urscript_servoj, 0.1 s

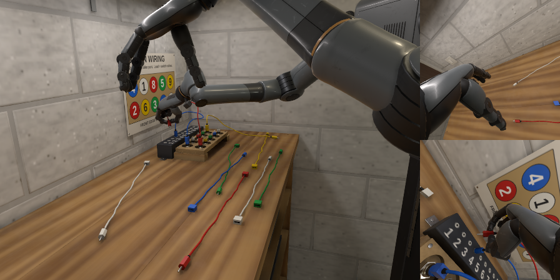R joints 21 50 -21 86 9 -64 33, 650 -488 981, 3 -44 -90, 97 -22 14, 0, tips 15 35 107, 25 55 109, 6 45 63, -14 43 57. L joints 48 46 -28 119 43 -102 53, 587 152 1189, 0 0 -100, -100 0 0, 96, tips 17 13 122, 29 -106 123, 6 -107 125, -18 -107 121. Torso joints 742. Base. Camera 531 669 1226, -4 -96 -27, -100 4 -2
servoj([0.3669, 0.8725, -0.3731, 1.5081, 0.1553, -1.1253, 0.5806]) # right
rq_move(255) # right
set_thumb([0.015, 0.035, 0.107]) # right
set_index([0.025, 0.055, 0.109]) # right
set_middle([0.006, 0.045, 0.063]) # right
set_ring([-0.014, 0.043, 0.057]) # right
servoj([0.8357, 0.7966, -0.4800, 2.0755, 0.7464, -1.7832, 0.9171]) # left
rq_move(0) # left
set_thumb([0.017, 0.013, 0.122]) # left
set_index([0.029, -0.106, 0.123]) # left
set_middle([0.006, -0.107, 0.125]) # left
set_ring([-0.018, -0.107, 0.121]) # left
set_torso([0.742])
set_base([0.000, 0.000, 0.0000])

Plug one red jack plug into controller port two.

servoj([0.3663, 0.8435, -0.3946, 1.4399, 0.1217, -1.0613, 0.5970]) # right
set_thumb([0.019, 0.047, 0.101]) # right
set_index([0.024, 0.042, 0.100]) # right
set_ring([-0.013, 0.043, 0.057]) # right
servoj([0.8349, 0.7971, -0.4790, 2.0762, 0.7472, -1.7833, 0.9169]) # left
set_base([0.000, 0.000, -0.0005])
